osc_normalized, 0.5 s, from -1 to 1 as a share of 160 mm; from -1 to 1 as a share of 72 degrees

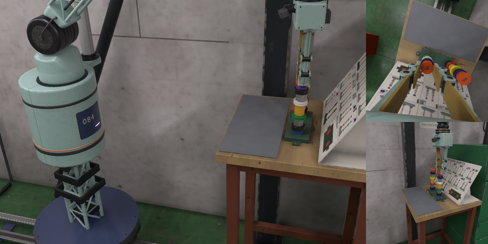R 911 178 1083, 0 0 -100, -40 92 0, 36. Base. Camera 1267 -1086 1653, -47 73 -49, 86 51 -5

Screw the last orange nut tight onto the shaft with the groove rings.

[0.000, 0.000, 0.000, 0.000, -0.001, -0.005, 0.39, 0.000, 0.000, 0.000]
